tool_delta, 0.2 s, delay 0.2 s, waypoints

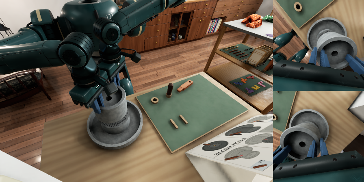R -131 339 267, 1 100 1, -37 1 -93, 12. L -88 339 374, -1 100 -1, -37 -1 -93, 12. Base. Camera 535, -1 70 71, 100 2 0

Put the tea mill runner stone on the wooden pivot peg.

R501498501503501499489 L501497504501500500488 B500500500
